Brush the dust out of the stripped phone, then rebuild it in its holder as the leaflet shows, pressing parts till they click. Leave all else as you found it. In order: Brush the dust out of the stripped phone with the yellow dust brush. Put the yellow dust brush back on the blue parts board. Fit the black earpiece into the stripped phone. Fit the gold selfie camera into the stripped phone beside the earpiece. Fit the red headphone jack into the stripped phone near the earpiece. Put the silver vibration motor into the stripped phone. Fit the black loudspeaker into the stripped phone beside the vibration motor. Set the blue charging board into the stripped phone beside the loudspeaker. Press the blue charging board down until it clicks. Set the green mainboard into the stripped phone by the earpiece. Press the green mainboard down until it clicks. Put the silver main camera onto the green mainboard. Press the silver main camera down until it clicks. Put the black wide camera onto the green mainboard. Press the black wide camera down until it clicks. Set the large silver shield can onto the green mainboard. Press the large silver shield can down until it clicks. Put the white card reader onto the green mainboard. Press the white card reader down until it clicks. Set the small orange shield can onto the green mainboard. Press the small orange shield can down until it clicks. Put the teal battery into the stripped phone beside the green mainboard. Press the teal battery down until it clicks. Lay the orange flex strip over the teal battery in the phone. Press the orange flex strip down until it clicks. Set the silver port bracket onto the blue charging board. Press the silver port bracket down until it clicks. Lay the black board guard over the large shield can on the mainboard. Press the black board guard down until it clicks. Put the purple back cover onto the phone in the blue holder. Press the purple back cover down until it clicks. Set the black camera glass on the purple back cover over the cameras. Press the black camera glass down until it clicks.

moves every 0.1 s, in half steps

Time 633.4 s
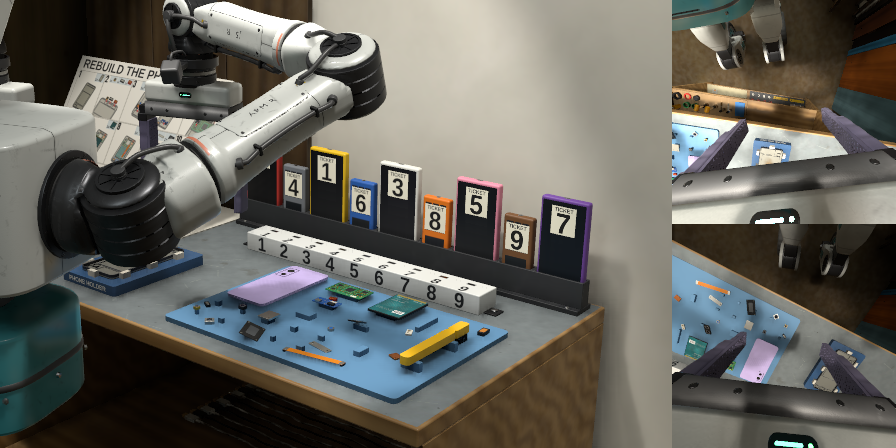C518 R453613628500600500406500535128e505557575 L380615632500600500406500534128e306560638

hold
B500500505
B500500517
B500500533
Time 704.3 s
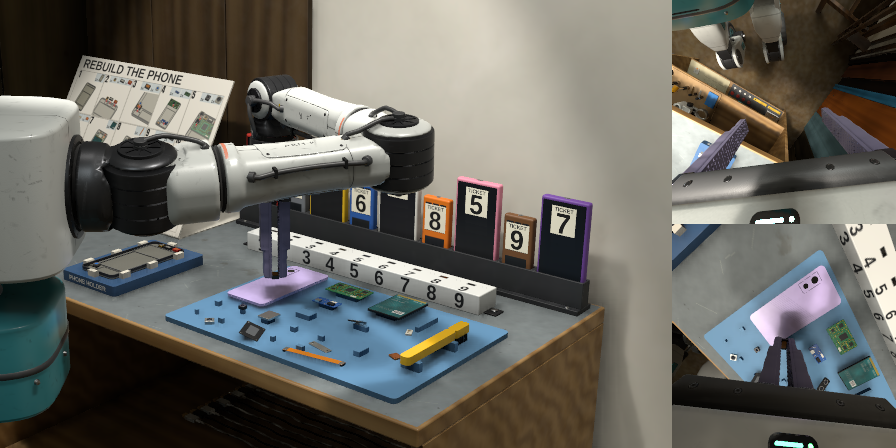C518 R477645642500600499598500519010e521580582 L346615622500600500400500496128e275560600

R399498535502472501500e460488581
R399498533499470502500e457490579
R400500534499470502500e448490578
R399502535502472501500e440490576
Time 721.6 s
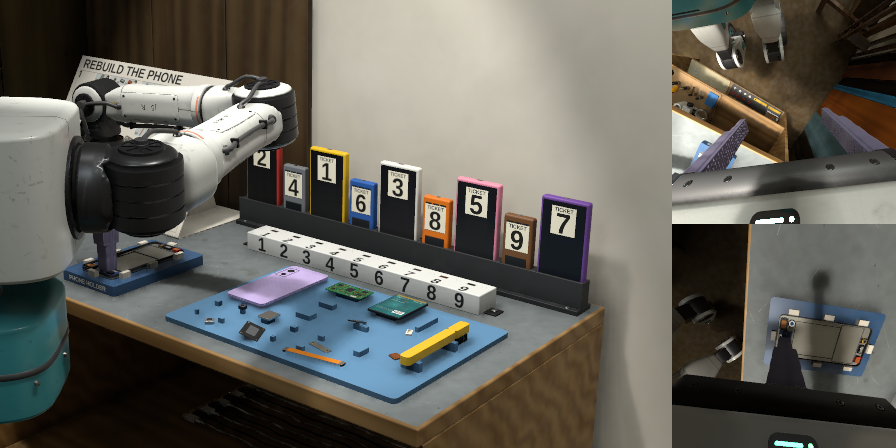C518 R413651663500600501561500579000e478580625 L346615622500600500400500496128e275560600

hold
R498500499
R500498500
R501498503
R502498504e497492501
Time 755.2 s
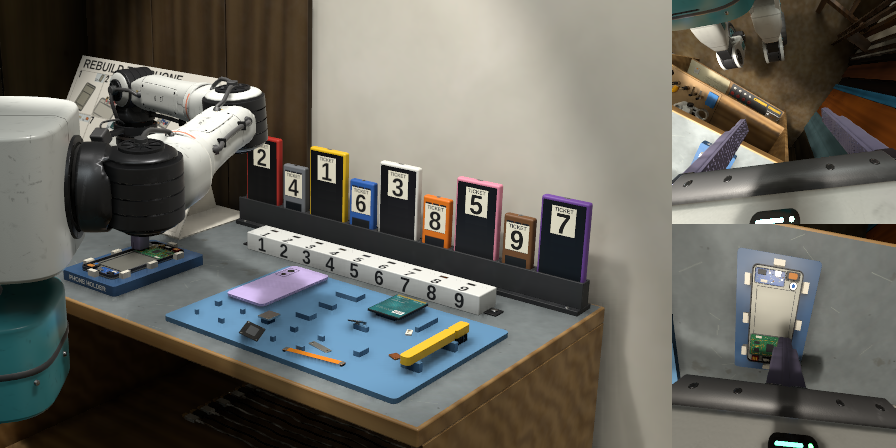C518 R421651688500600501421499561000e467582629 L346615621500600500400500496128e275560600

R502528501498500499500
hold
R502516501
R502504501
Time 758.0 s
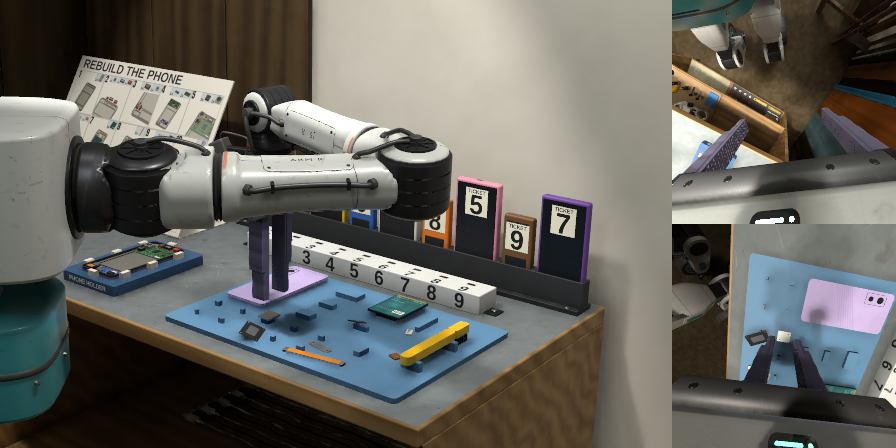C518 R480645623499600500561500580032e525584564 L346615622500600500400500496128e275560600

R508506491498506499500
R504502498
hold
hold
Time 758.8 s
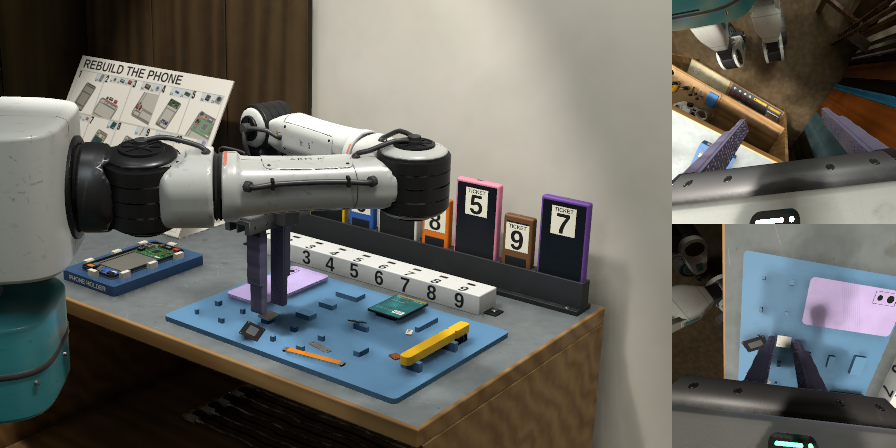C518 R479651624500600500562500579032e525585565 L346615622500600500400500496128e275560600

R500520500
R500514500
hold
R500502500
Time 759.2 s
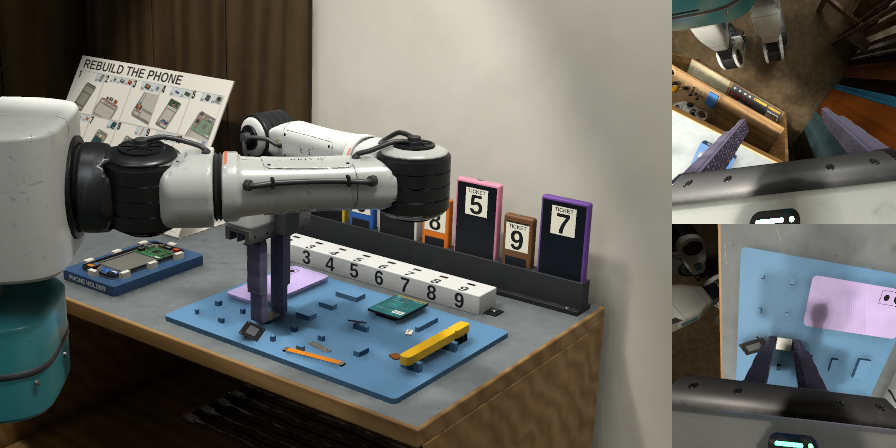C518 R479654624500600500562500579032e525585565 L346615622500600500400500496128e275560600

hold
hold
R500500500500500500497
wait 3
R500500500500500500497
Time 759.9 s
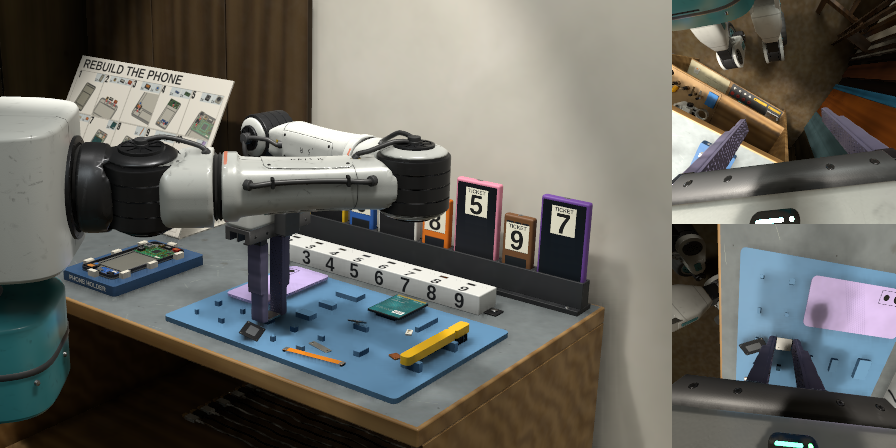C518 R479654624500600500562500579029e525585565 L346615622500600500400500496128e275560600

hold
R500500500500500500497
hold
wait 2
R500484500
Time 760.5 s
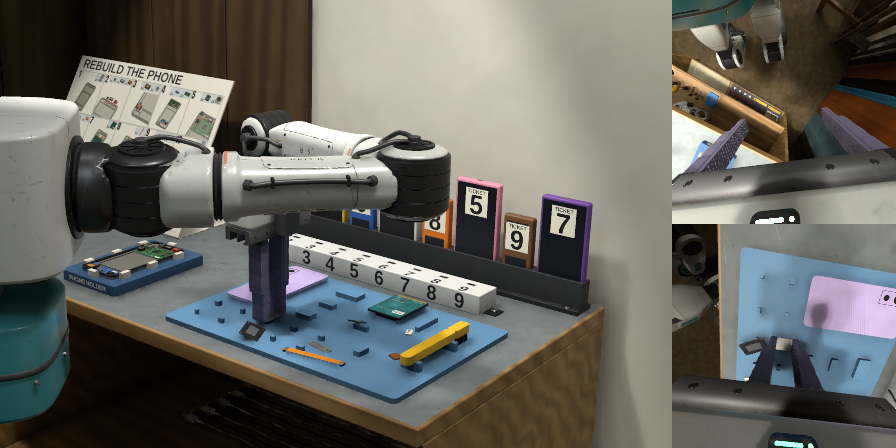C518 R479654624500600500562500579025e525585565 L346615622500600500400500496128e275560600

R498468503
R483462523
R465464544
R450476560e478480583
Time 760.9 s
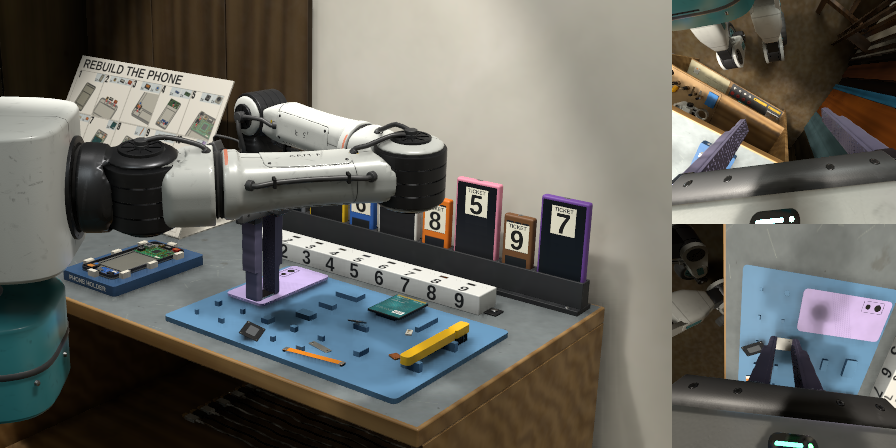C518 R477647627500600500562500579025e524583572 L346615622500600500400500496128e275560600

R442488572e470476592
R439496577e458476596
R437500576e456486588
R437498576e449490584
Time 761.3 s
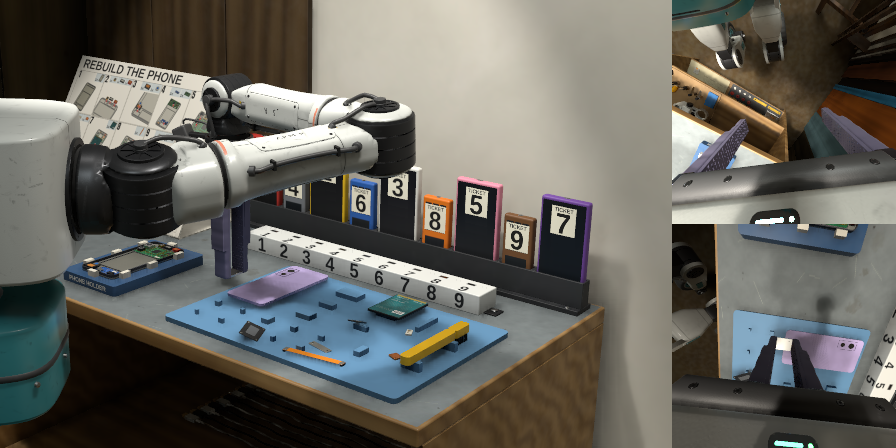C518 R462644645500600499562501579025e515579593 L346615622500600500400500496128e275560600

R437500576
R438500579
R438500579
R438500579
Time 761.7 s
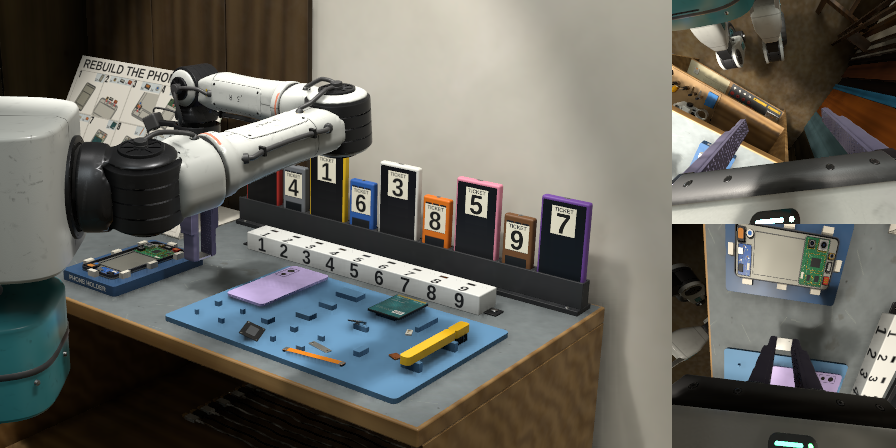C518 R448644662500600499562501579025e501577610 L346615622500600500400500496128e275560600

R438502579
R439502577
R440502576
R447504568
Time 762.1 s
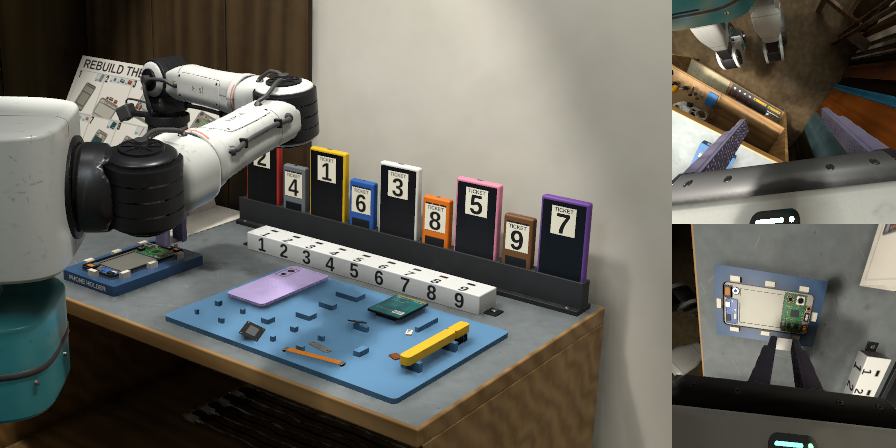C518 R434645679500600499562501579025e483578623 L346615622500600500400500496128e275560600

R457508556
R476514534
R490518515
R500514504
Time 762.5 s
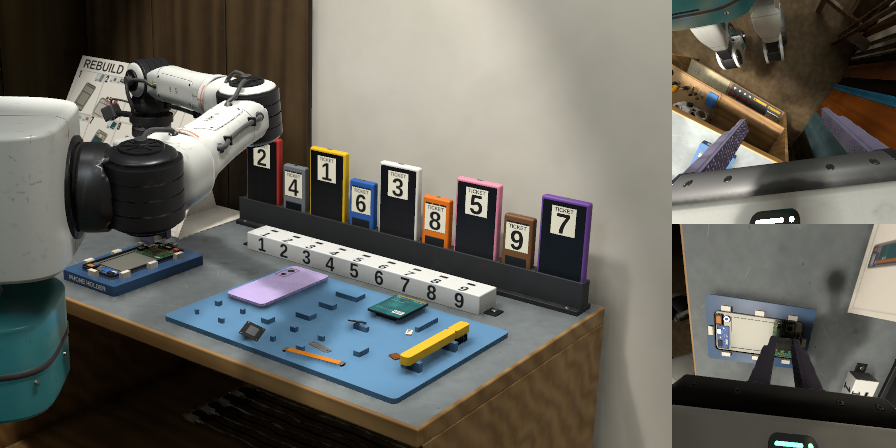C518 R428647687500600499562501579025e472579627 L346615622500600500400500496128e275560600

hold
hold
hold
R500506500
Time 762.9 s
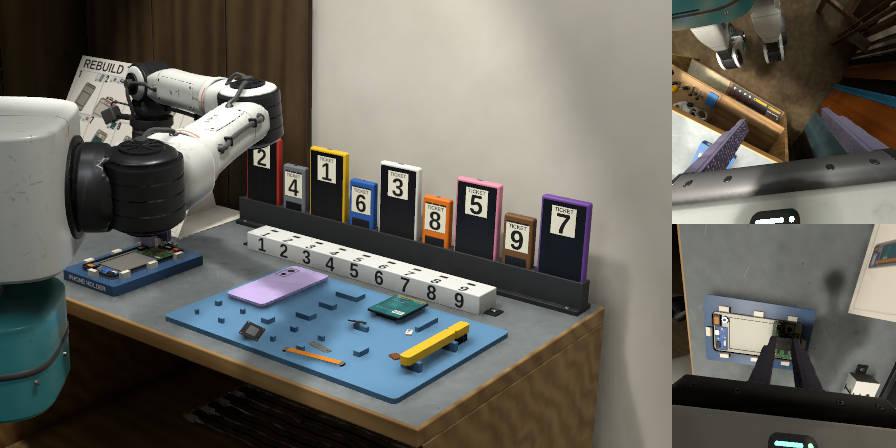C518 R428648687500600500562500579025e473580627 L346615622500600500400500496128e275560600

R500514500
R500516500500498500500
R500510500
R500506500
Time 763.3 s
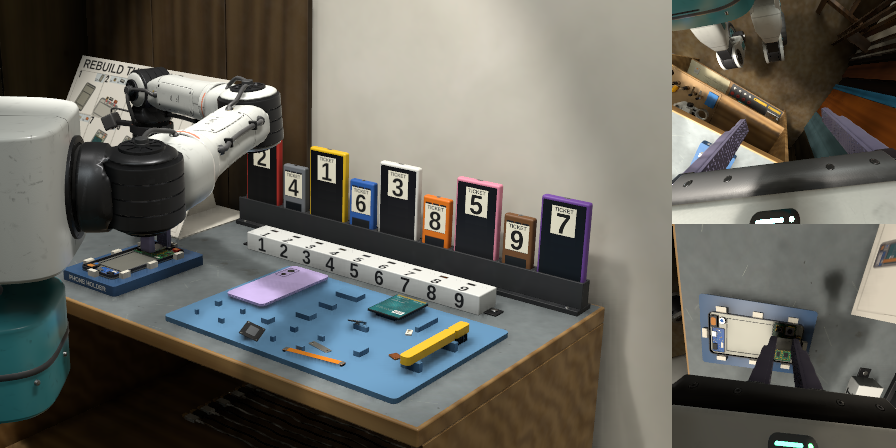C518 R428651687500600500561500579025e473581627 L346615622500600500400500496128e275560600

R500502500
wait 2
R500500500500500500504
hold
R500492500
R500476500
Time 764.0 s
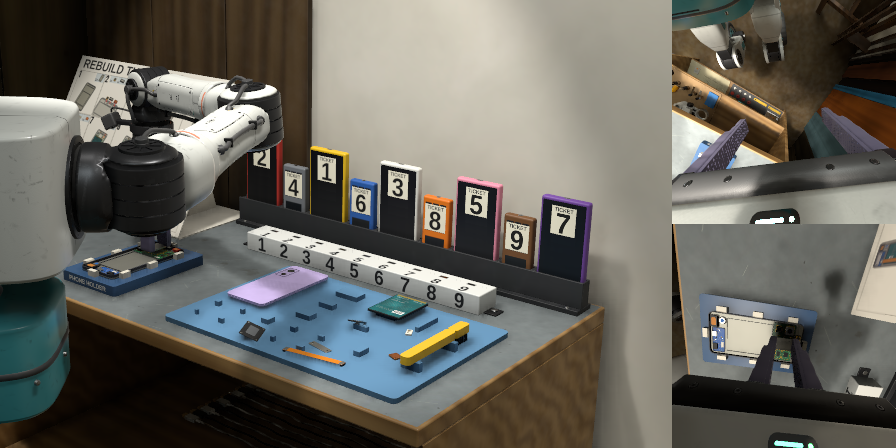C518 R428650687500600500561500579029e473581627 L346615622500600500400500496128e275560600

R500474500
R500486500
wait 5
R500500500500500500470
hold
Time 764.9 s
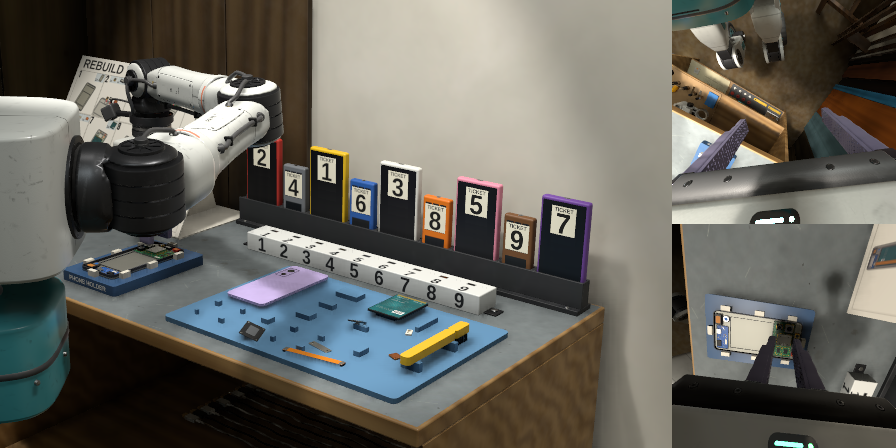C518 R428647687500600500561500579029e473579627 L346615622500600500400500496128e275560600

hold
hold
hold
hold
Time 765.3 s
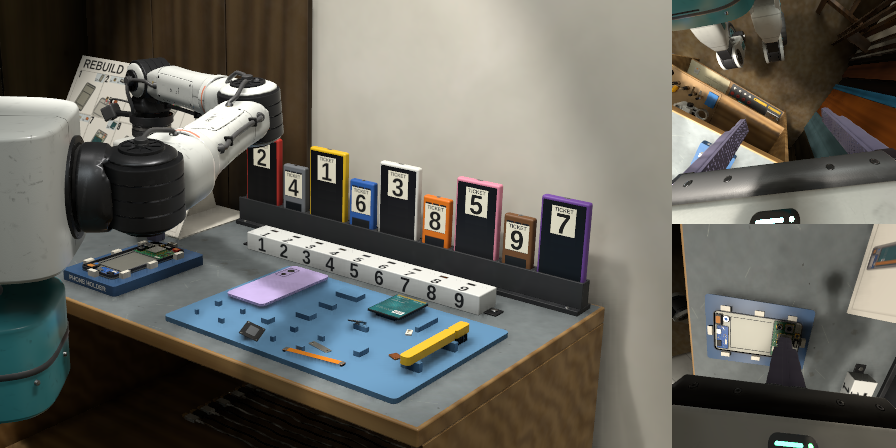C518 R428647687500600500561500579000e473579627 L346615622500600500400500496128e275560600

R500508500
R500520500
R500524500
R500518500
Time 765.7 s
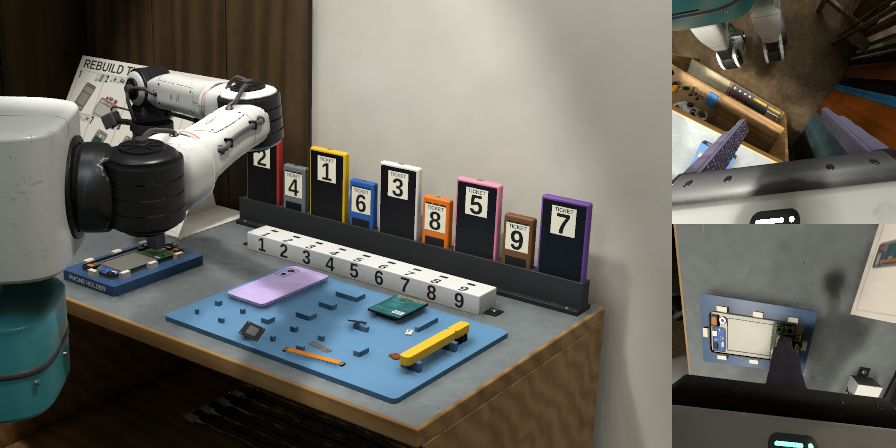C518 R428650687500600500561500579000e473581627 L346615622500600500400500496128e275560600

R500514500
R500514500
R500520500
R500528500
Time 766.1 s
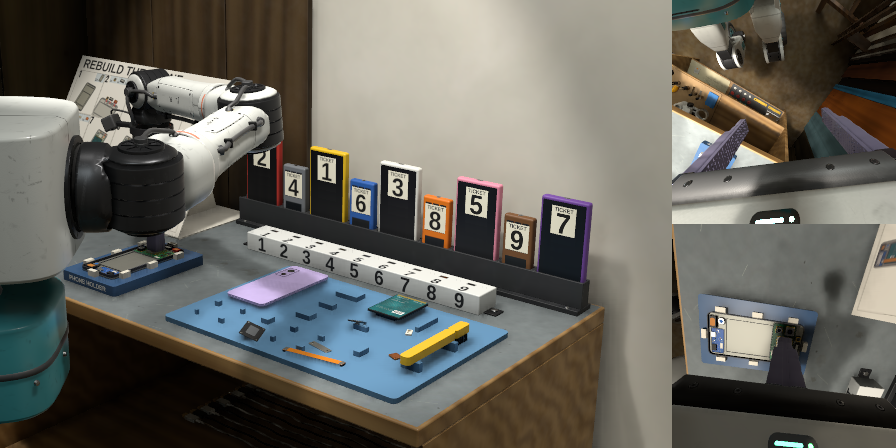C518 R428651687500600500561500579000e473582627 L346615621500600500400500496128e275560600

R503530499
hold
R500522500
R500508500
R500502500
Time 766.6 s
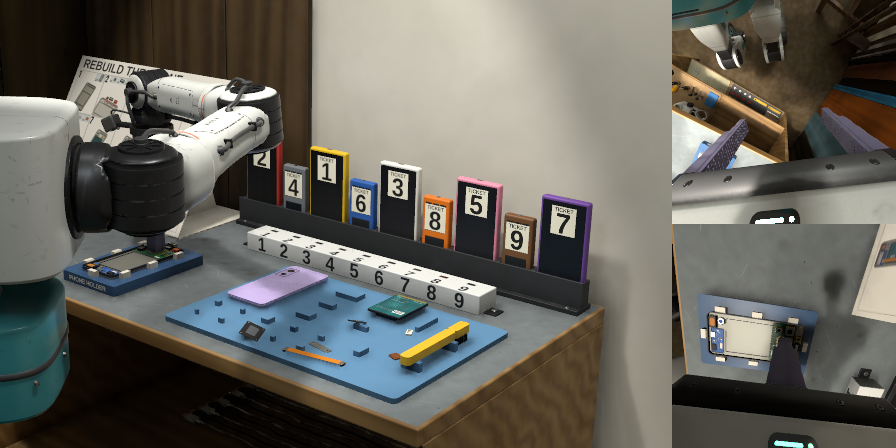C518 R428651687500600500561500579000e473582627 L346615622500600500400500496128e275560600

hold
R500502500
hold
hold
R504482498500500500522
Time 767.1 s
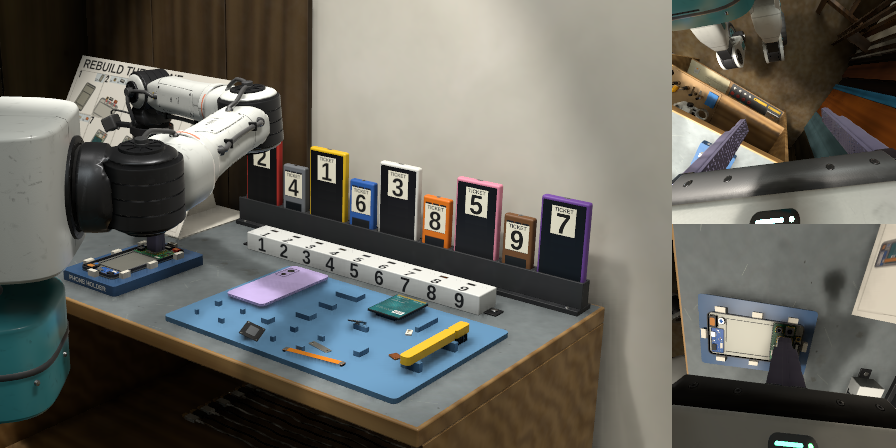C518 R428651687500600500561500579000e473582627 L346615622500600500400500496128e275560600

R513464491
R539464473500496500500e550474477
R565478454500492500500
R580492445500490500500
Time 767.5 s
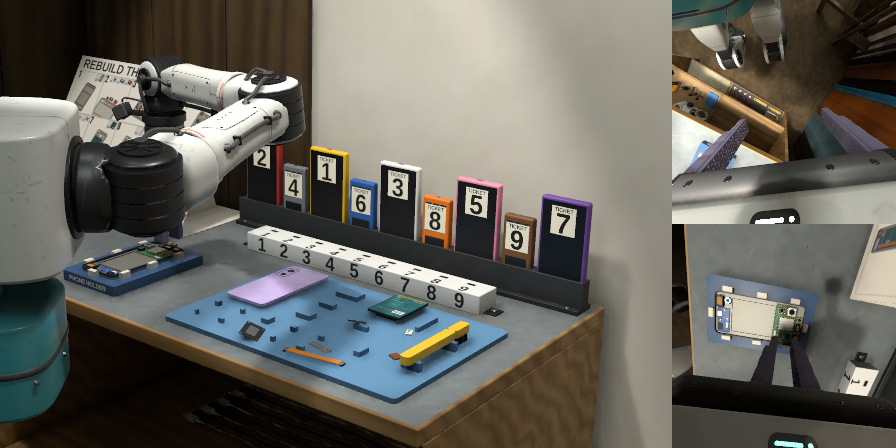C518 R436645682500600500559500581022e483577623 L346615622500600500400500496128e275560600

R585498441500488500500
R586500439497488501500
R586500439497490501500
R585500441498490499500
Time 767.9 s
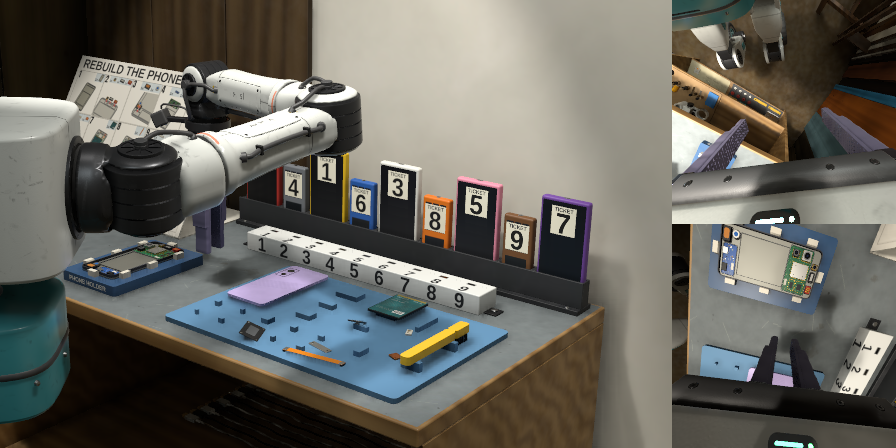C518 R455645668500600501552500586022e502578609 L346615622500600500400500496128e275560600

R585500441498490499500
R585500441498490499500
R585500441498488499500
R585500441497488501500
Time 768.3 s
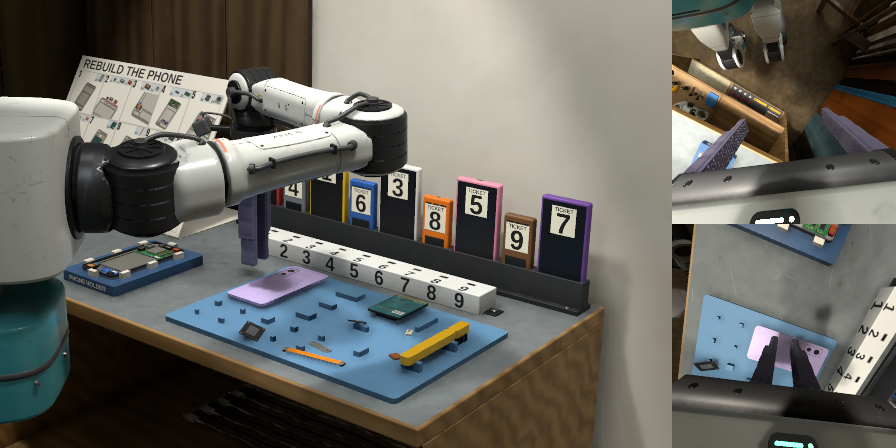C518 R474644655500600501544499590022e516580592 L346615622500600500400500496128e275560600

R585500441497490501500
R584502440498490499500
R584502440498490499500
R585500441498490499500
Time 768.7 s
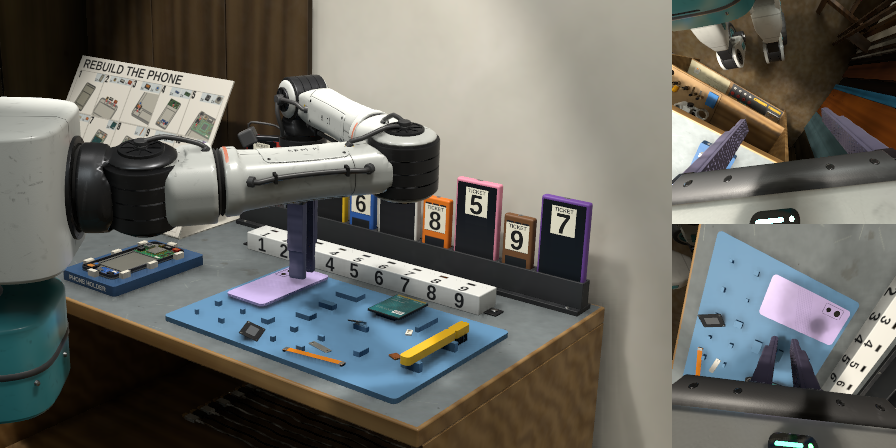C518 R493644642500600500537500593022e524583573 L346615622500600500400500496128e275560600

R585500441498490499500
R585500441498490499500
R585500441500490500500
R584500442500490500500
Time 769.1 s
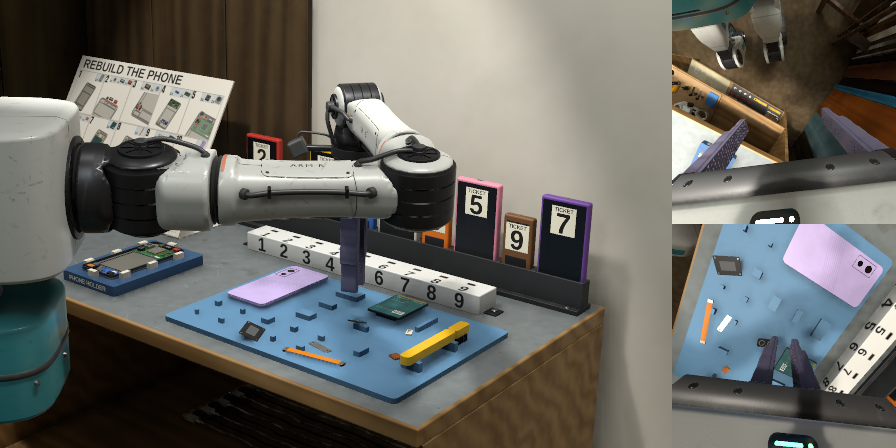C518 R512644628499600500529500596022e526586555 L346615622500600500400500496128e275560600

R583500441498490499500e497516438
R577500447498490499500e495518449
R567502455499492497500
R544506469499494497500
